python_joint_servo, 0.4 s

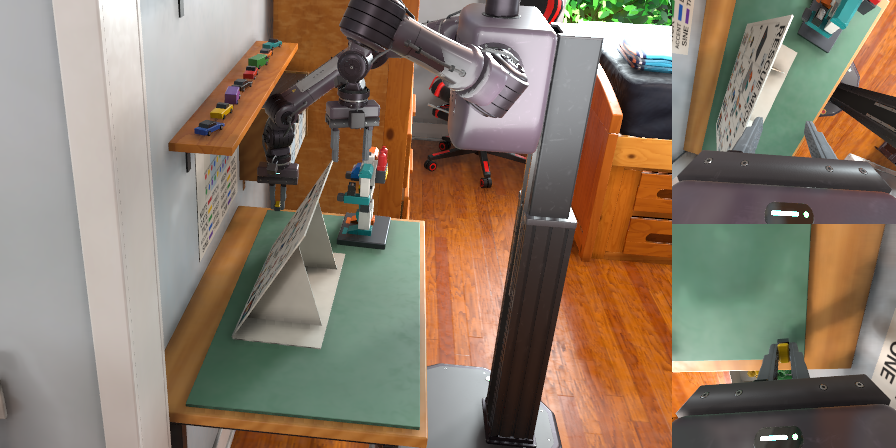R joints 77 24 -121 51 -53 11 -149, 575 -255 42, 0 0 -100, 100 7 0, 15. L joints 122 29 -109 127 -71 20 116, 354 79 339, 0 0 -100, -94 -34 0, 60. Torso joints 761. Base. Camera 245 1660 954, 8 -89 -45, -99 -11 4
right.servo_j([1.346, 0.413, -2.112, 0.899, -0.932, 0.196, -2.602])
right.gripper.move(0.015)
left.servo_j([2.123, 0.514, -1.897, 2.220, -1.247, 0.352, 2.031])
left.gripper.move(0.060)
torso.move(0.761)
base.move(0.000, 0.000, 0.000)

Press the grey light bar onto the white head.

right.servo_j([1.469, 0.704, -2.047, 1.505, -1.023, -0.044, -2.381])
right.gripper.move(0.010)
left.servo_j([2.122, 0.514, -1.897, 2.219, -1.247, 0.351, 2.030])
